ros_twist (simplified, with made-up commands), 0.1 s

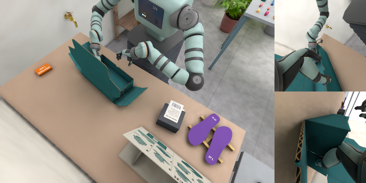R 489 -119 838, 81 -4 -58, 0 100 -6, 0, tips 8 29 104, 17 38 104, 5 39 102. L 342 39 917, 17 -12 -98, -19 97 -15, 60, tips 13 -4 104, 18 -75 106, 3 -77 105. Base. Camera 785 510 1645, -41 -32 -86, -69 72 6

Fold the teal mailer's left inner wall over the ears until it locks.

right_twist: {linear: {x: 0.000, y: 0.000, z: 0.000}, angular: {x: 0.00, y: 0.00, z: 0.00}}
right_gripper: {position: 0.000}
right_thumb: {thumb_x: 0.000, thumb_y: 0.000, thumb_z: 0.000}
right_index: {index_x: 0.000, index_y: 0.000, index_z: 0.000}
right_middle: {middle_x: 0.000, middle_y: 0.000, middle_z: 0.000}
left_twist: {linear: {x: -0.011, y: 0.243, z: 0.012}, angular: {x: -0.13, y: 0.07, z: -0.23}}
left_gripper: {position: 0.059}
left_thumb: {thumb_x: 0.000, thumb_y: 0.000, thumb_z: 0.000}
left_index: {index_x: 0.000, index_y: 0.000, index_z: 0.000}
left_middle: {middle_x: 0.000, middle_y: 0.000, middle_z: 0.000}
cmd_vel: {linear: {x: 0.000, y: 0.000}, angular: {z: 0.00}}
